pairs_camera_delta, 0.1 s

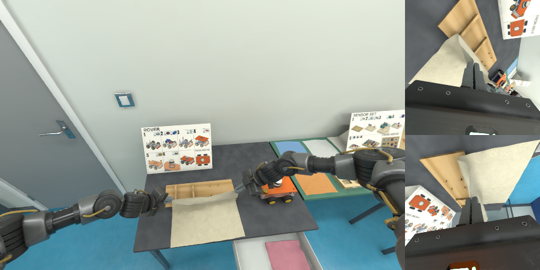R 172 272 768, -58 59 57, 13 75 -64, 2. L -154 303 733, 46 27 85, 55 -83 -4, 2. Base. Head -5 42. Camera 1640, 0 -74 -67

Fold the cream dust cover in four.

R: position x=+2 y=+21 z=-12 rotation rx=+2.5 ry=-0.3 rz=+0.4 grip=-2 | L: position x=+2 y=+20 z=-12 rotation rx=+0.0 ry=-1.1 rz=-1.0 grip=-2 | base forward=+0 left=+0 turn_left=+0.0
